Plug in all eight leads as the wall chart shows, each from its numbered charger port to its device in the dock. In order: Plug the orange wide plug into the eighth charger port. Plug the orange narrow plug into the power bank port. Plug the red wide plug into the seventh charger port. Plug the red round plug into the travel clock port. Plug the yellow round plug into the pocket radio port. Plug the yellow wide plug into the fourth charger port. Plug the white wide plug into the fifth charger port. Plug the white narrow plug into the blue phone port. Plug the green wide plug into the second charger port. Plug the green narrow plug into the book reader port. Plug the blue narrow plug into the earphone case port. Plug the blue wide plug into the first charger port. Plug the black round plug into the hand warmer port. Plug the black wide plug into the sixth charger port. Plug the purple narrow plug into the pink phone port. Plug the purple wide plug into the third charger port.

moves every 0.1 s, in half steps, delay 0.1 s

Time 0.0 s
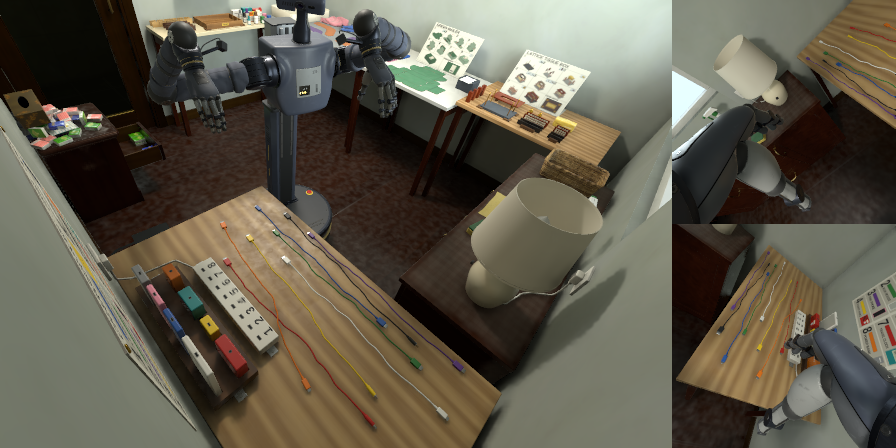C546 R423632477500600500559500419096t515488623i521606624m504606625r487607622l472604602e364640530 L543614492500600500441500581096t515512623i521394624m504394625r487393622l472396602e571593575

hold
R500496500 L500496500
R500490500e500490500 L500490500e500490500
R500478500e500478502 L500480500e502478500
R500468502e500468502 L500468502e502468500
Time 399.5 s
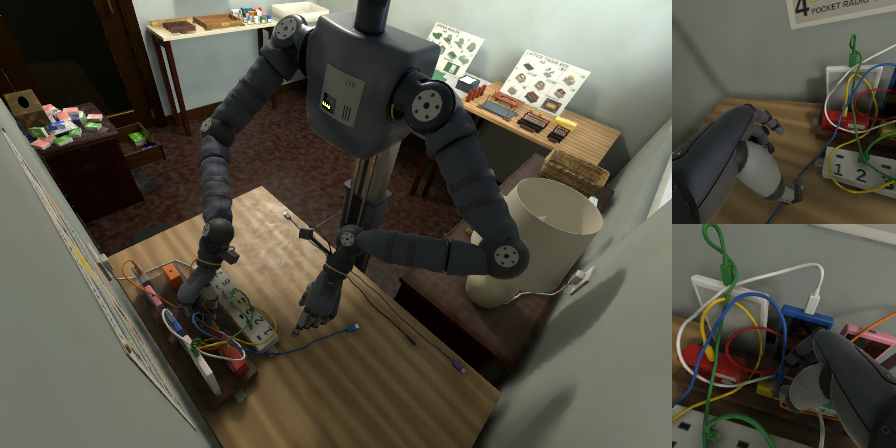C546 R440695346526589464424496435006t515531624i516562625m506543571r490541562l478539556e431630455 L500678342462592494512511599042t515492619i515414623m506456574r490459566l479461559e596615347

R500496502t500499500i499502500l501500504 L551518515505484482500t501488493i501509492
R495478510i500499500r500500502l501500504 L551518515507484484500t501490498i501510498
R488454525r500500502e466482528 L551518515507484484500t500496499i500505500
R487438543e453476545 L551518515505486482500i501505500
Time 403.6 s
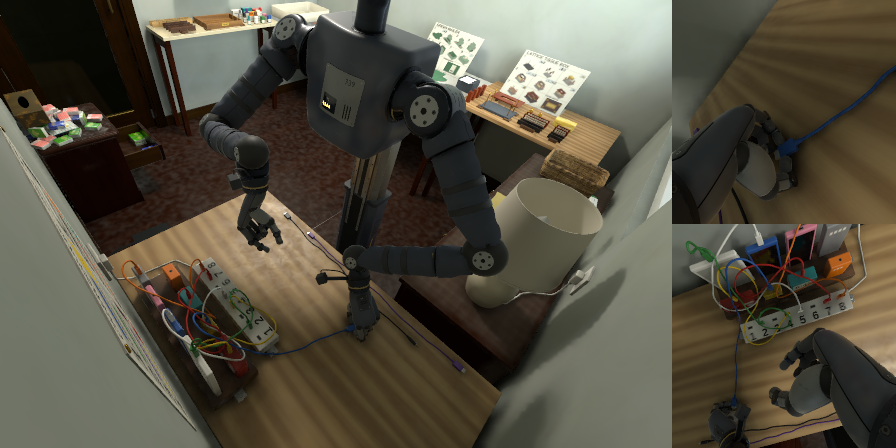C546 R478654376565567464427567492015t515526624i515568625m506543574r490540566l479539560e428631462 L538716354500600500467500594006t517469606i518438608m506457575r490459566l478461560e596628358

Lt500501500i500501500
Lt500500499i500501499m500500499r500500499l500500499
L498502502t501497498i501503498m500500497r500500497l501500497
Lt501495498i501505498
Lm500500497r499500497l501500497
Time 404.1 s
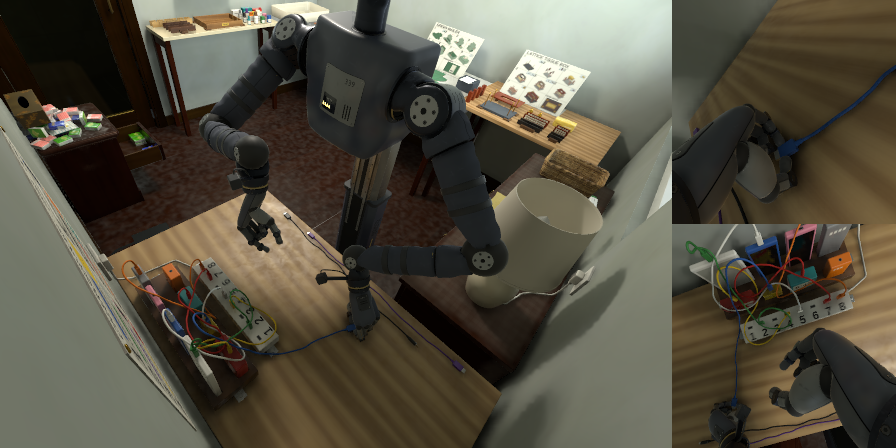C546 R478654376565567464427567492015t515526624i515568625m506543574r490540566l479539560e428631462 L538716354500600500467500594005t517468606i518439607m506457573r491459565l479461559e596628358

Lt500495498i501506498m500500497r499500497
Lm500500497r500500497l500500498
L500496500t500495498m500500497r500500497l500500498
L496478500500500502500m500500497l500499498e501488490
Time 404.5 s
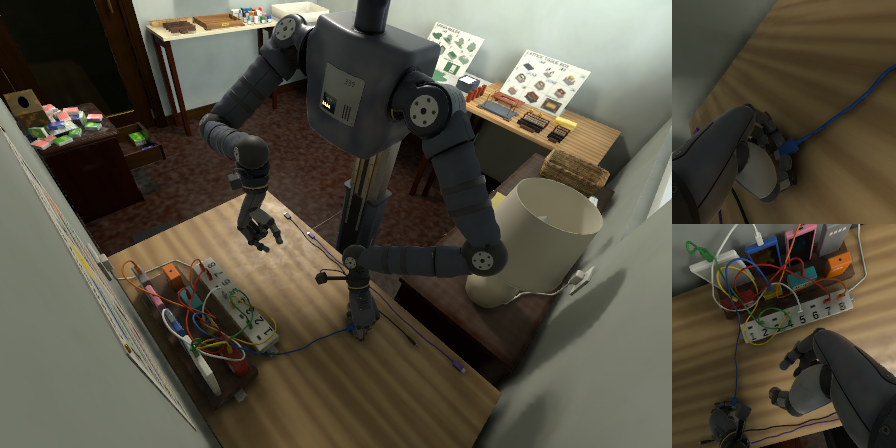C546 R478654376565567464427567492015t515526624i515568625m506543574r490540566l479539560e428631462 L538716354500600500467500594004t518467606i518439607m507456569r490460561l479461556e596628358

L492456501498500504500m500500497r500499497l500499498e507480484
L486430503497504512500e517470485
L478414505493508518500m500500497r500499498l500499498e525462484
L464414508492512525500
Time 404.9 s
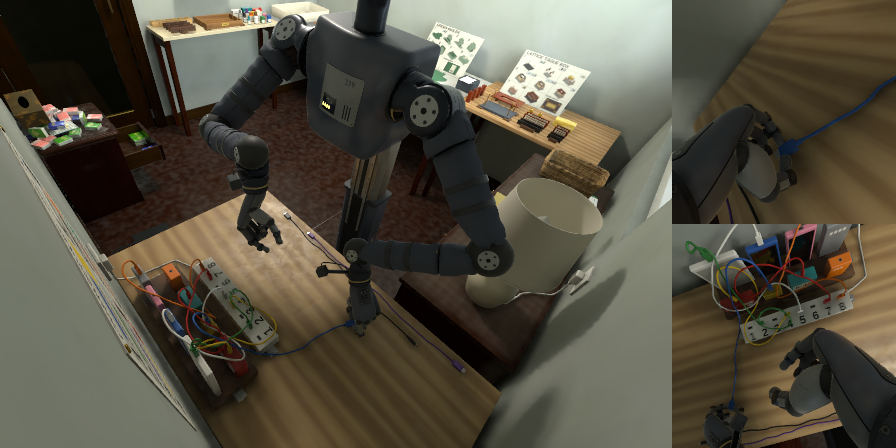C546 R478654376565567464427567492015t515526624i515568625m506543574r490540566l479539560e428631462 L536707354496600499468500595004t518467606i518439608m507456566r490459558l478460553e598624355

L450424509490514527500
R506504498 L439442512490514531500i501507497m500499499r500499499l500499499
R512508493 L431458513490516533500
R517510491 L425466515490516533500
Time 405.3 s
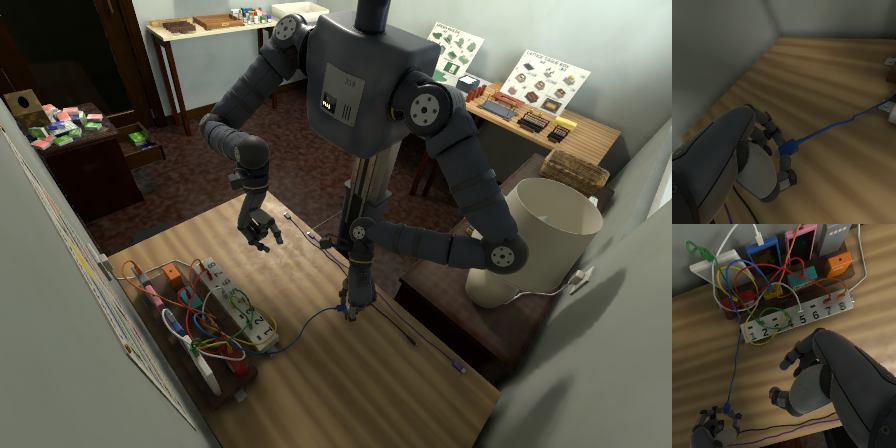C546 R478654376565567464427567492015t515526624i515568625m506543574r490540566l479539560e429631461 L526691356477597493477501597004t518467606i518440608m507456563r490458557l478458551e601620354

R521510489 L425468515488516533500
R523510488 L425470515488516533500e478518501
R519510489 L425470515490516533500
R517508491 L423470513490516533500
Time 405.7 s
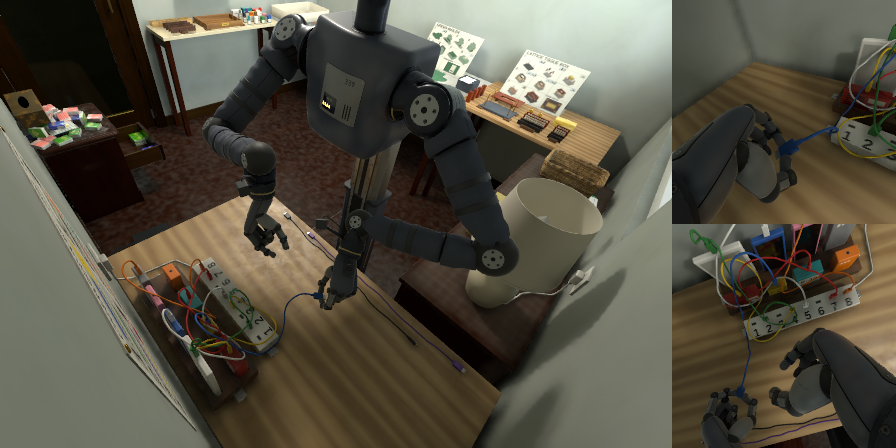C546 R483656374565567464427567492015t515526624i515568625m506543574r490540566l479539560e432633459 L509684359454588490488505599005t518467606i518440608m507455563r490458556l478458551e597623354

R514508493 L429472513490514531500
R512506493 L443478512492512527500
R510504495 L460484507493508518500
R506502498 L480492503497504510500
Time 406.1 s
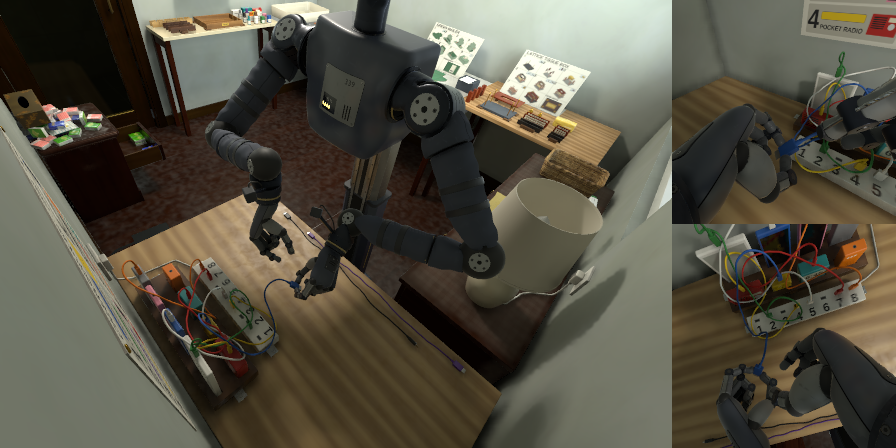C546 R486658372565567464427567492015t515526624i515568625m506543574r490540566l479539560e434633457 L493678361435575489496511599005t518467606i518440608m507455563r490458556l478458551e593628356

hold
hold
R500500500
R502502500
R512512493
